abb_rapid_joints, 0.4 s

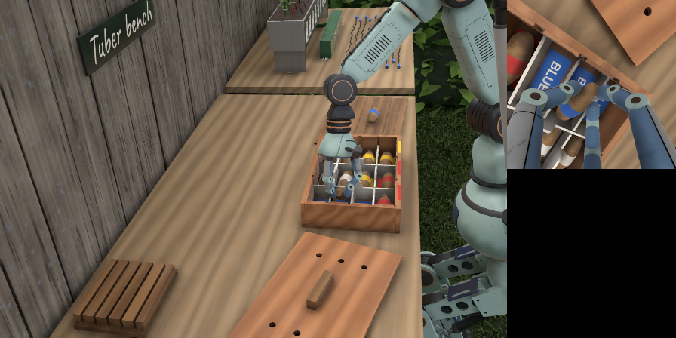R joints -36 7 116 14 41 10, 305 305 84, -4 29 -95, 97 25 3, 22, tips 0 -24 148, 10 9 147, -15 11 147. Torso joints 156. Base. Camera -30 1434 846, 38 -77 -50, -91 -40 -9
MoveAbsJ [-35.9,7.2,116.1,13.7,40.5,10.3], vmax, fine, tool0;
g_MoveTo 21.6;
Set_thumb [0.0,-24.2,147.8];
Set_index [10.5,9.1,147.2];
Set_middle [-14.8,10.8,146.7];
Set_torso [155.8];
Set_base [0.0,0.0,0.0];

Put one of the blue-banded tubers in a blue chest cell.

MoveAbsJ [-37.3,8.3,115.9,9.8,39.5,12.3], vmax, fine, tool0;
g_MoveTo 6.7;
Set_thumb [0.0,-5.5,139.4];
Set_index [5.1,-3.3,142.0];
Set_middle [-9.0,-0.9,141.9];
Set_base [0.0,0.1,0.0];
